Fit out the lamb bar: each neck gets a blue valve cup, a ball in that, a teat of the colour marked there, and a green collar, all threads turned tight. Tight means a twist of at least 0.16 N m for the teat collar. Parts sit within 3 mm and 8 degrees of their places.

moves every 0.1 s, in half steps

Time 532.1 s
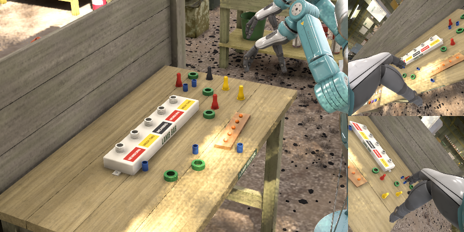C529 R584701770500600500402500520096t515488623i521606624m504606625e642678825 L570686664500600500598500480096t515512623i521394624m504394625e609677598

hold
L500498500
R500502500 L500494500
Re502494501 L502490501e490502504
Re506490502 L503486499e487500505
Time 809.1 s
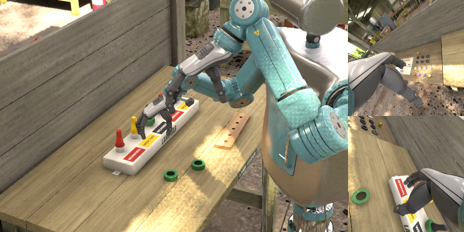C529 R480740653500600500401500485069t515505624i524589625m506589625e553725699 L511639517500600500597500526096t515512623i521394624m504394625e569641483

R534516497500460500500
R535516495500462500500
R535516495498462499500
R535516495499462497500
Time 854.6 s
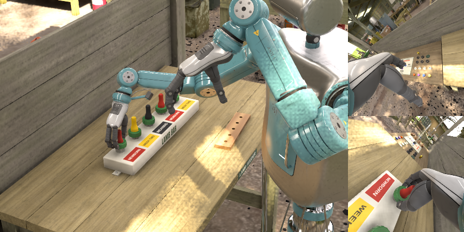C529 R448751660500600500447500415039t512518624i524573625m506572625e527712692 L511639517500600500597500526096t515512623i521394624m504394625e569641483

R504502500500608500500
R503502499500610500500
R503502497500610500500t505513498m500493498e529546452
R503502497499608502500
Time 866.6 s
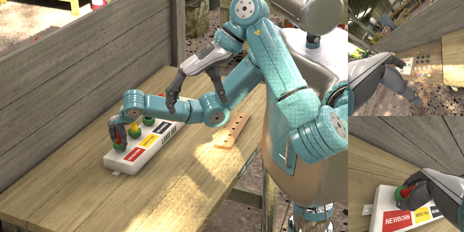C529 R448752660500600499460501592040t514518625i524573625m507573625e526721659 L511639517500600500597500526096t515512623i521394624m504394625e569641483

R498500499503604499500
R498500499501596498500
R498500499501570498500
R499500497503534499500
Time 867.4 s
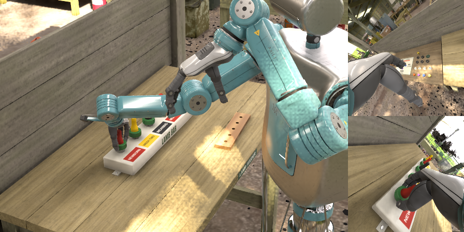C529 R448753660500600500530500595040t514519624i524574625m507574625e513703647 L511639517500600500597500526096t515512623i521394624m504394625e569641483

hold
R498498499500494500500t502507499i500497499m500497499
R498498499500488500500t499500500i500500501m500500501
R498498499501480498500t500499500i500501500m500501500
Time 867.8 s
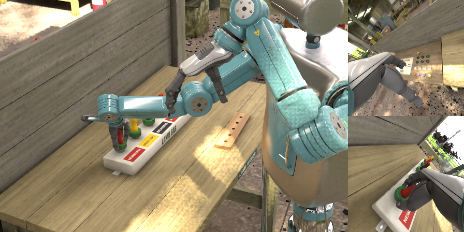C529 R448753660499600500528500596041t515518624i524574625m507574625e514705647 L511639517500600500597500526096t515512623i521394624m504394625e569641483

R497500501501468498500t500498500i500501500m500502500
R499500502498436499500t500498500i500502500m500502500
R500500500498406499500t500498500i500503500m500503500e563580557
R503500499501390498500t500497500i500504500m500504500
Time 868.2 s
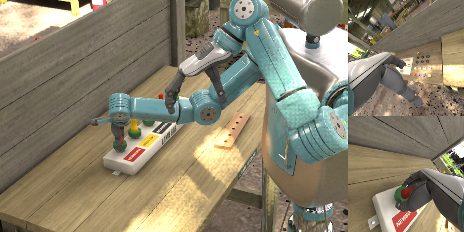C529 R448753660500600499482500598046t515515624i524577625m506577625e522717654 L511639517500600500597500526096t515512623i521394624m504394625e569641483

R501500498500388500500t500497500m500503500
R500500500500388500500t500498500
R500498500500388500500e545520599
R498498499500388500500
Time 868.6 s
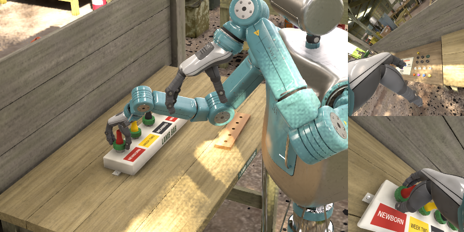C529 R448753660501600501415500553052t514513624i524580625m507580625e534726672 L511639517500600500597500526096t515512623i521394624m504394625e569641483

R498500499498388499500
R499500502498388499500
R499498502497388501500
R497498503496388498500
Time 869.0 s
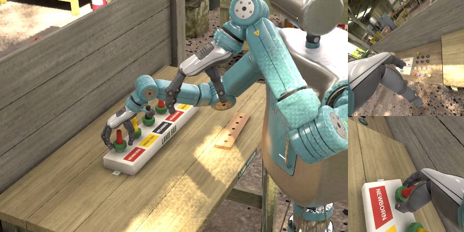C529 R449753659500600502402501482052t514513624i524580625m507580625e537721691 L511639517500600500597500526096t515512623i521394624m504394625e569641483

R497498503496388498500t501500500
R497496503498388499500
R497496503498390499500
R496496500498400499500
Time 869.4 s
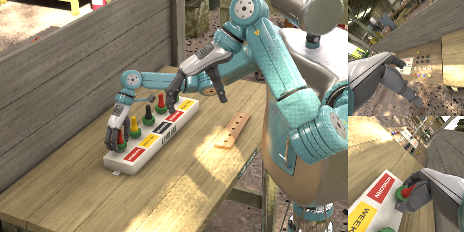C529 R448753660501600501456501410052t515513624i524580625m507580625e525709694 L511639517500600500597500526096t515512623i521394624m504394625e569641483

R496498498498408499500
R500498500498428499500
R500496500499464502500
hold
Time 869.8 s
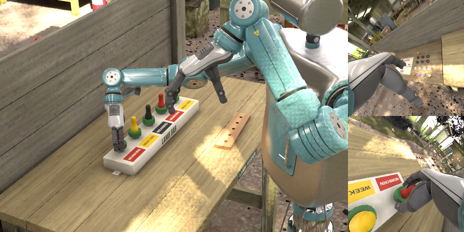C529 R448752659500600500504500400052t515513624i524580625m507580625e513699685 L511639516500600500597500526096t515512623i521394624m504394625e569641483

hold
R499502502500500500500
R500502500
hold
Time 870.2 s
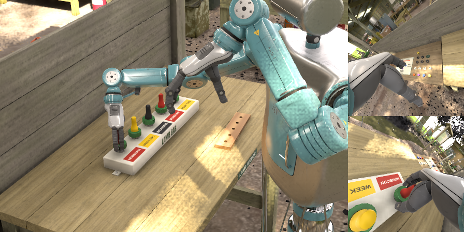C529 R448752660500600500505500400052t515513624i524580625m507580625e513699685 L511639517500600500597500526096t515512623i521394624m504394625e569641483

Rt500505500i500495500m500495500
R499500502500504500500
R500500500500506500500t500505500i500495500m500495500
R500500500500508500500t500504500i500496500m500496500
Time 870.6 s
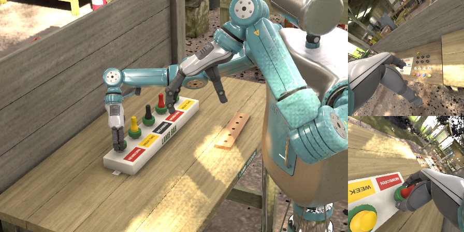C529 R448753660500600500503500400044t515517624i524576625m506576626e514699685 L511639517500600500597500526096t515512623i521394624m504394625e569641483

R500500500500512500500t500501500i500499500m500499500
R500500500500518500500t500505500i499497500m500497499
R499500502500540500500t501511498i499495499m500495498
R499502502500576500500t501513498i499494499m500494498
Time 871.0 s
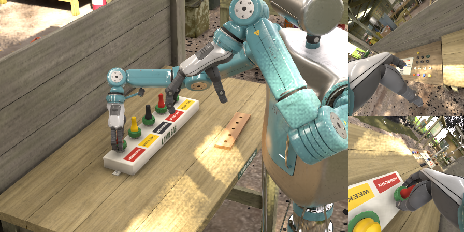C529 R448753660500600500486500401041t515518624i524574626m507574625e518704689 L511639517500600500597500526096t515512623i521394624m504394625e569641483

R500500500500602500500e578564546
R500500500500612500500t501513498i499492499m500493499
R500500500500614500500
R500500500499612502500e546546485
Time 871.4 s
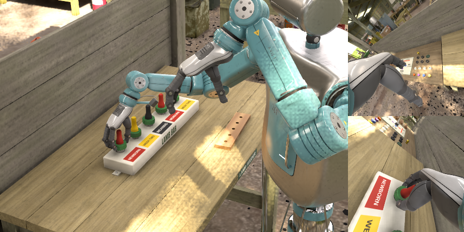C529 R448753660501600501420501441040t515519624i525574625m507574625e533715696 L511639517500600500597500526096t515512623i521394624m504394625e569641483

R501500498497612501500
R500500500498614499500
R500500500500614500500
R500500500502614501500
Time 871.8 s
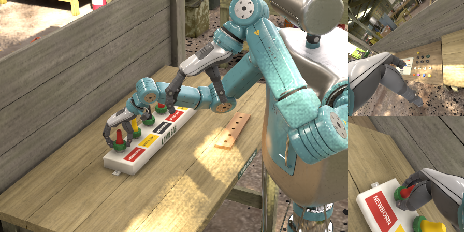C529 R448753660500600500402500519040t515519624i525574626m507574626e536724684 L511639517500600500597500526096t515512623i521394624m504394625e569641483

R498500499500614500500
R499500497501614498500
R499500497501612498500
R499500497501612498500
